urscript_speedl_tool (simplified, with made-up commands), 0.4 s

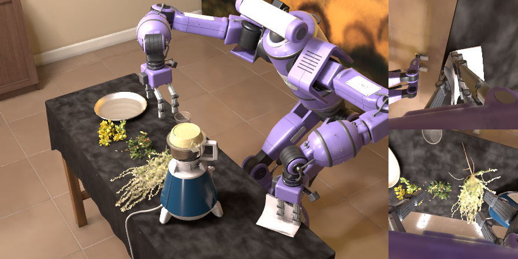R -158 1040 1625, 0 100 0, 53 0 -85, 128. L 277 1234 1246, 4 100 7, -49 8 -87, 10. Camera 1256, -2 58 82, 100 3 0

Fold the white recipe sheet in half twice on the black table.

right: speedl(in_tool([0.000, 0.000, 0.000, 0.00, 0.00, 0.00]), a=5)
right: rq_move(0)
left: speedl(in_tool([-0.112, -0.046, 0.004, -0.01, -0.05, -0.66]), a=5)
left: rq_move(234)
